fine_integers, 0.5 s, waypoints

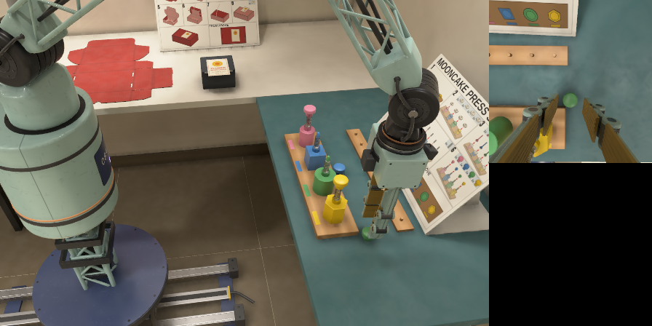R 802 -360 871, 0 0 -100, -13 -99 0, 51. Base. Camera 417 -946 1627, 10 73 -67, 99 -14 0
80192,-35990,87108,-31334,2094,68,5124,0,0,0

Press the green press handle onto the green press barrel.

80140,-35881,86444,-31374,2068,-55,5123,-17,3,1
